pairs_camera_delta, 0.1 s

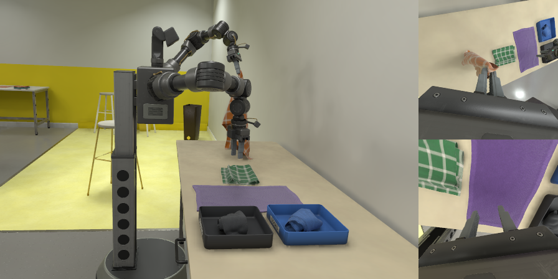R 121 64 1484, -4 97 22, 47 22 -85, 43. L 171 -393 1980, 22 97 -12, -39 -3 -92, 7. Base. Camera 1385, 5 -97 -22

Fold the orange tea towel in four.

R: position x=+4 y=-13 z=+21 rotation rx=+4.9 ry=-3.1 rz=-3.3 | L: position x=+0 y=+0 z=-2 rotation rx=-0.2 ry=+3.9 rz=+0.9 grip=-2 | base forward=+0 left=+0 turn_left=+0.0
